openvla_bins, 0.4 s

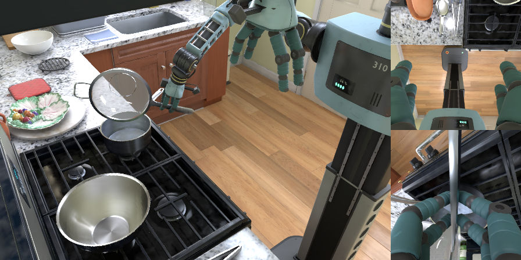R -110 -87 1236, -35 68 64, 4 70 -72, 1, tips 19 -9 130, 19 8 130, -19 6 130, -19 -9 131. L 129 -117 601, 0 80 61, -56 -50 66, 112, tips 19 66 131, 19 -66 131, -19 -66 131, -19 66 131. Camera 874, 0 -80 -61

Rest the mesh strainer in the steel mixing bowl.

131 155 79 73 135 129 0 128 128 128 128 128 128 128 128 128 128 128 128 128 128 128 128 128 128 255 128 128 128 128 128 128 128 128 128 128 128 128
